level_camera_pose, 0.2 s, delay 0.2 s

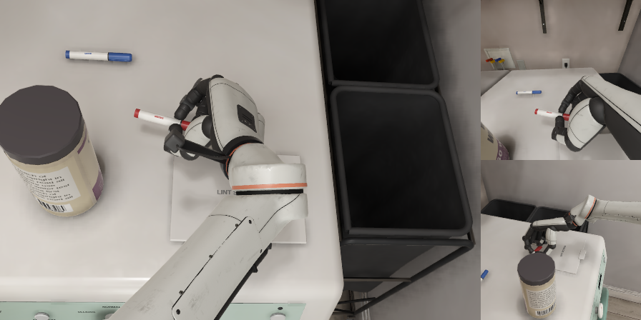R -30 719 425, -56 79 24, 29 -8 95, 0, tips 25 49 154, 26 79 157, 9 63 94, -14 59 84, -31 58 76. Camera 779, 9 89 45, 99 -10 0
R493680356444579524529492595000t500500500i500500500m500500500r500500500l500500500

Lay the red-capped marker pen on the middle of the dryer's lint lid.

R507680344453580538555493583000t501506497i501494497m500501496r500502496l500501497
